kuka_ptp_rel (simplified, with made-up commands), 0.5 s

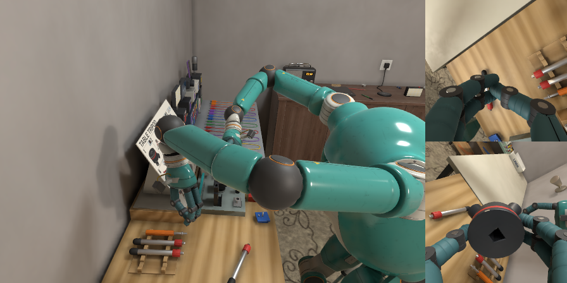R joints 109 74 -90 118 -17 23 133, 446 7 255, 1 92 -39, 49 34 80, 56, tips 0 -38 145, 12 35 146, -12 35 146. L joints 120 51 -87 73 -76 106 12, 551 202 227, -20 25 -95, 79 -53 -30, 0, tips 0 1 141, 12 -4 146, -12 -4 146. Torso joints 416. Base. Camera 453 751 747, 6 -88 -47, -100 -8 1

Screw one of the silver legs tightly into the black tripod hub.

R: PTP_REL {A1 0.09, A2 0.03, A3 -0.01, A4 0.02, A5 -0.01, A6 0.01, A7 0.05}
R: GRIP(41.8)
L: PTP_REL {A1 -0.84, A2 7.57, A3 -2.96, A4 20.31, A5 1.80, A6 -11.85, A7 15.09}
L: GRIP(29.6)
L: SET_thumb({thumb_x 0.0, thumb_y 20.6, thumb_z 1.4})
L: SET_index({index_x 0.0, index_y -19.0, index_z 1.4})
L: SET_middle({middle_x 0.0, middle_y -18.8, middle_z 1.0})
